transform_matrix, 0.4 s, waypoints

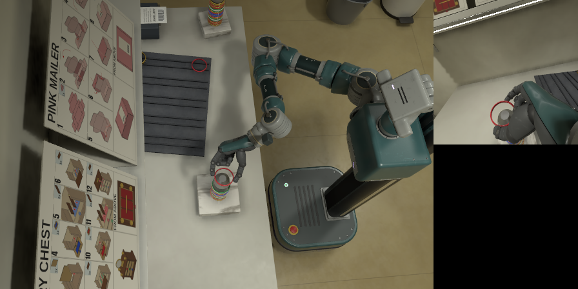R 525 61 223, 27 71 -65, 94 -35 0, 36, tips 15 12 125, 15 82 126, 6 44 67, -10 42 60, -21 40 54. Base. Camera 687 458 1514, -11 -36 -93, -99 10 8
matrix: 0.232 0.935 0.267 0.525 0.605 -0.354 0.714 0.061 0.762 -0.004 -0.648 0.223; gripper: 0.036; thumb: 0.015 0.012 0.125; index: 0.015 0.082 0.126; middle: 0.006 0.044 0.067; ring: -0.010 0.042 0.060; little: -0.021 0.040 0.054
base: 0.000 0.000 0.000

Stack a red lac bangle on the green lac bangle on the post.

matrix: 0.230 0.935 0.269 0.527 0.605 -0.354 0.713 0.061 0.762 -0.002 -0.647 0.185; gripper: 0.021; thumb: 0.015 0.017 0.124; index: 0.016 0.076 0.126; ring: -0.010 0.041 0.060
